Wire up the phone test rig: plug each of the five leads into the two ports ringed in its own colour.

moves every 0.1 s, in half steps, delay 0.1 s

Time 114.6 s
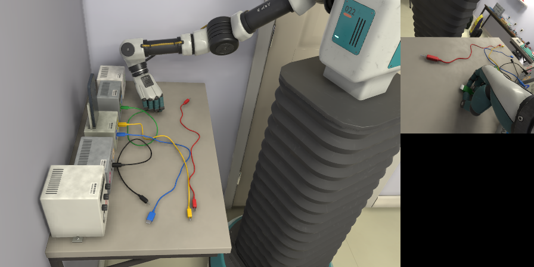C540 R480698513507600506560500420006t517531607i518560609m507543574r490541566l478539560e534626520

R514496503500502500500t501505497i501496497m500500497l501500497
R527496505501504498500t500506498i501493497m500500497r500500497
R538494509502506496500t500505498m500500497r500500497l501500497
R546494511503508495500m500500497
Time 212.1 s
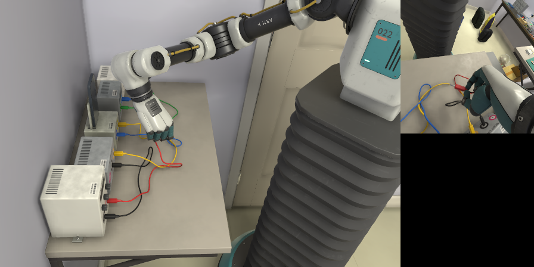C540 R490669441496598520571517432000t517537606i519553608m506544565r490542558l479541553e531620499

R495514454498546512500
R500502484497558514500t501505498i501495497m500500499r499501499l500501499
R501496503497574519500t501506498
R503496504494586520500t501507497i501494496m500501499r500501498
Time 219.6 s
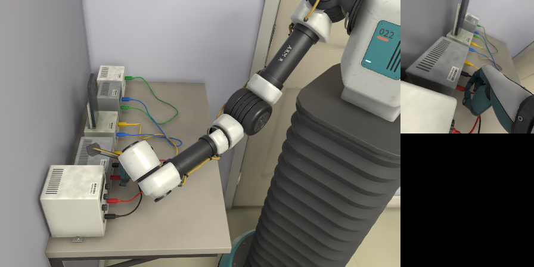C540 R467688419474597500503501600000t516538606i519553607m507544565r490542558l478540552e547636435

R541444525501494514500t501491502i498510501l500500502
R552446542501490519500t500497500i499504500r500499503l500500502
R560448557500486525500t499491500i499510500m499500501
R563450568500484530500t498486502i498516503l500500502
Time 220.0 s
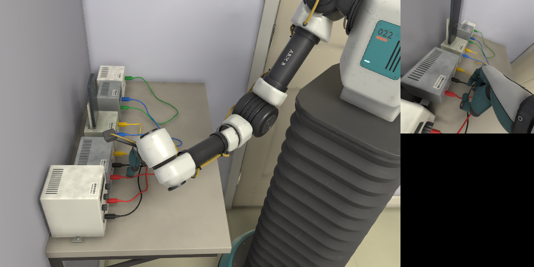C540 R474679423465594499498501600010t517529608i518564608m507544573r490540565l478539557e556644444

R568456575499484531500m500500501
R570464576498482533500t499491502l500500502
R567470574496482532500t499496500l501500501
R560478566496484529500
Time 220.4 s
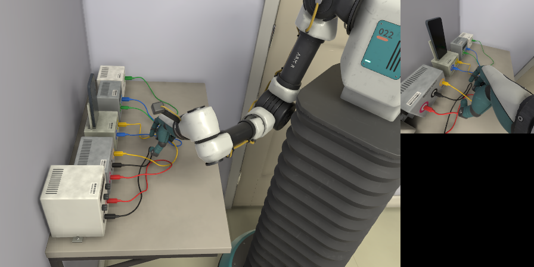C540 R486670438446584492486500599032t516515610i516580611m506544574r490540566l478539559e575652465

R551482557496486525500
R539486541497490519500
R523490524499494511500
R510496507
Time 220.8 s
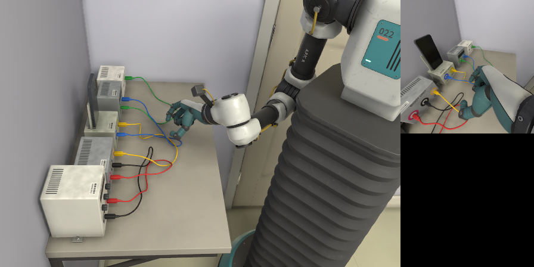C540 R497665450433572483476500597034t515513609i516580611m506544574r490540566l479539559e592651485

hold
R500500496500500500500
hold
hold
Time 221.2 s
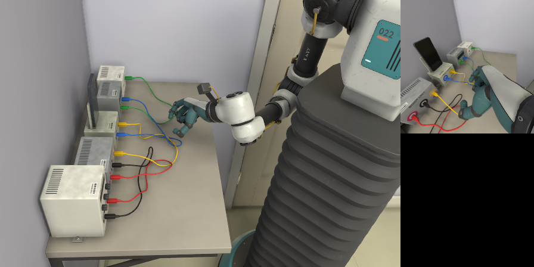C540 R498665451432571482475500597034t515513609i516580611m506544574r490540566l479539559e594650487

hold
hold
R498500495
hold
hold
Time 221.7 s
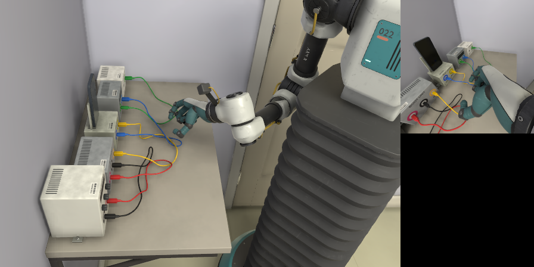C540 R497665451432571482474500597034t515513609i516580611m506544574r490540566l479539559e594650487

hold
hold
hold
hold
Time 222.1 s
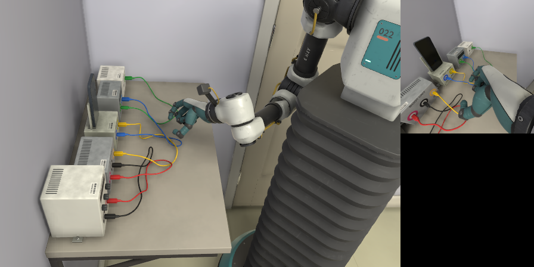C540 R497665451432571482475500597034t515513609i516580611m506544574r490540566l479539559e594650487

hold
hold
hold
hold
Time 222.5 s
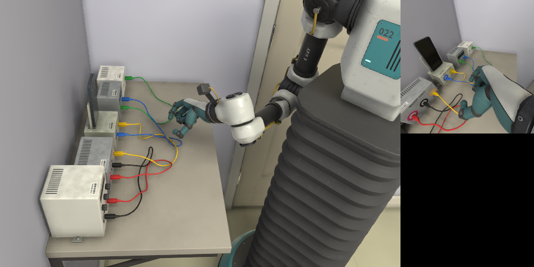C540 R497665451432571482474500597034t515513609i516580611m506544574r490540566l479539559e594650487

done
